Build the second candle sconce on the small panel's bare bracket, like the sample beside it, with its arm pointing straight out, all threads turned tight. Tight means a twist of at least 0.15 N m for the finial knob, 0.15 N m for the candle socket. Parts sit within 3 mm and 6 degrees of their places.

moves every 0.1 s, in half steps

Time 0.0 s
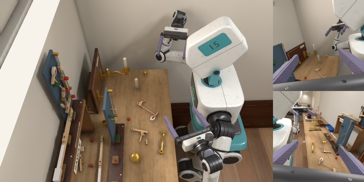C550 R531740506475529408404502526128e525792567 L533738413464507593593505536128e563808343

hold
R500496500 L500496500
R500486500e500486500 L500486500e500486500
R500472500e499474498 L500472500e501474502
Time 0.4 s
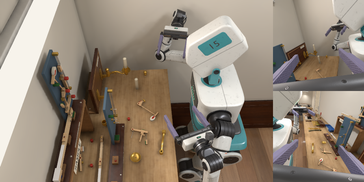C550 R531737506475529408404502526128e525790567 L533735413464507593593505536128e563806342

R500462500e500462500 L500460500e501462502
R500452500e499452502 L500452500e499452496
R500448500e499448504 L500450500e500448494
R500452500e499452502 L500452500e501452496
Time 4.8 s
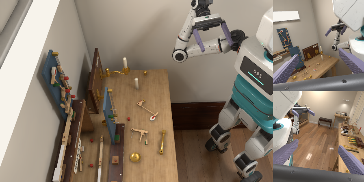C550 R579704476524529407403502475128e547756530 L627702397422507563563505577128e688772351

B561503548
B564503550
R499500496 B565503551
B564503550
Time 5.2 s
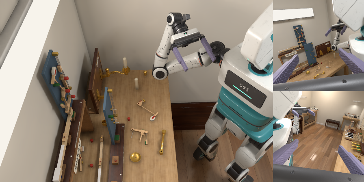C550 R556704448538529412408502461128e517756497 L615702377414507550551505586128e683772341

B560503548
B555503544
B548502538
B539501531
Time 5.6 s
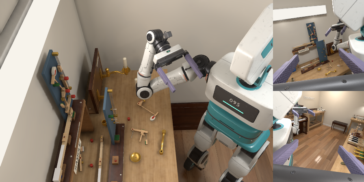C550 R540704422549529418414502449128e494756464 L608702359408507539539505592128e680772333

B529501522
B517500514
R504498505 B506500504
B502500494
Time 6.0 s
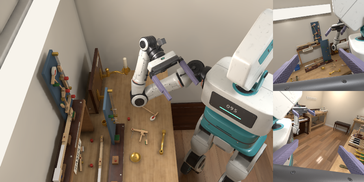C550 R536704416552529419416502447128e487756452 L607702355407507536536505593128e679772329

B503500483
B506500473
L495502497 B509499462
R498500501 B512499453
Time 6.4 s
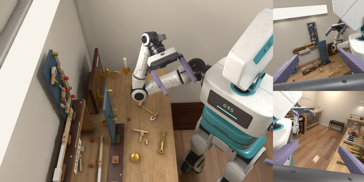C550 R533704421544529415411502455128e487756460 L597702354411507545545505589128e669772323

B514499444
L498500501 B515500437
B516499431
R501500502 B517499426
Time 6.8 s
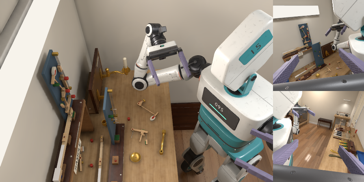C550 R527704432526529408404502473128e490756479 L576702354421507561562505579128e642772310

B518499423
B518499422
B518498422
B517498424
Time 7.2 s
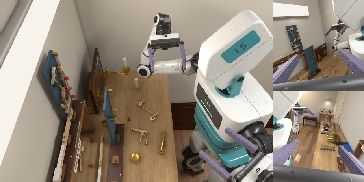C550 R523704448503529404400502497128e497756501 L552702359438507578579505562128e606772301

B516499427
L500500500500500500500 B516499432
B515499438
B513499445
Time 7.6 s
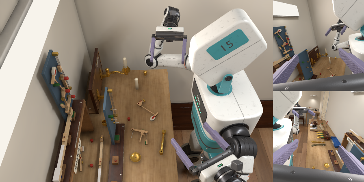C550 R522704461484529406402502517128e508756519 L532702368455507589589505544128e573772300

B510500454
B508500463
R501500498 B506500474
L501500498 B504500485
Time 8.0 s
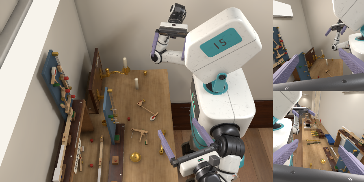C550 R523704467475529408404502527128e516756528 L524702374465507593593505535128e554772303

R499500498
hold
hold
hold
hold
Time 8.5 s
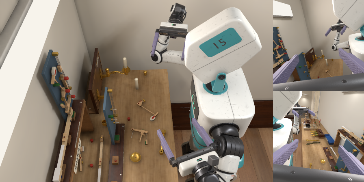C550 R523704467474529408404502527128e517756528 L524702374465507593594505535128e553772303

R494524485516500498500e518494526
R485550471532500495492e538486552
R481566462541500492500e542468561
R480574458545500491476e535450557
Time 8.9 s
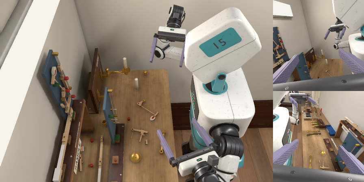C550 R520713462476548416404500527128e523752537 L524702374465507593594505535128e553772303

R478580452547500491500e521434544
R476584451545500489465e493436512
R479576456537500492500e480450495
R483566461529498494488e475462484
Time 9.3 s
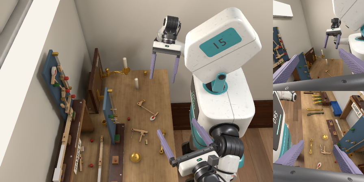C550 R515730452481574436404498526093e522739541 L524702374465507593594505535128e553772303

R486562465526498495500e468476474
R489566460523498493482e469476471
R488578451525498493500
R489590447526498495484
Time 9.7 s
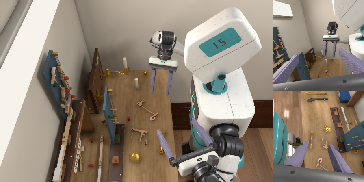C550 R512745443486586451403498524062e515734534 L524702374465507593594505535128e553772303

R495596445522498496500
R500596448518496497487
R504598449516496498500
R509600450512498499500
